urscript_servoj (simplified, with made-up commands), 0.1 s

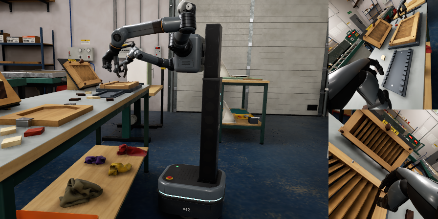R joints 43 49 -40 110 41 -77 45, 627 -145 946, 0 0 -100, 98 19 0, 23, tips 17 27 123, 25 66 125, 6 66 124, -13 40 67. L joints 91 136 -99 123 123 -50 -36, 400 478 996, 0 0 -100, -87 50 0, 26, tips 17 -17 108, 27 -75 109, 6 -43 74, -13 -41 66. Torso joints 617. Base. Camera -316 1897 1051, 27 -95 -17, -96 -28 2
right: servoj([0.7477, 0.8622, -0.6966, 1.9231, 0.7215, -1.3482, 0.7790])
right: rq_move(195)
right: set_thumb([0.017, 0.027, 0.123])
right: set_index([0.025, 0.066, 0.125])
right: set_middle([0.006, 0.066, 0.124])
right: set_ring([-0.013, 0.040, 0.067])
left: servoj([1.5865, 2.3681, -1.7332, 2.1525, 2.1503, -0.8709, -0.6313])
left: rq_move(187)
left: set_thumb([0.017, -0.017, 0.108])
left: set_index([0.027, -0.075, 0.109])
left: set_middle([0.006, -0.043, 0.074])
left: set_ring([-0.013, -0.041, 0.066])
set_torso([0.617])
set_base([0.000, 0.000, 0.0000])

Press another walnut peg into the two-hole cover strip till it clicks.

right: servoj([0.6736, 0.9618, -0.6121, 1.9297, 0.7989, -1.2940, 0.6875])
right: set_middle([0.006, 0.067, 0.124])
left: servoj([1.5860, 2.3679, -1.7335, 2.1527, 2.1491, -0.8699, -0.6310])
set_base([0.000, 0.000, 0.0003])
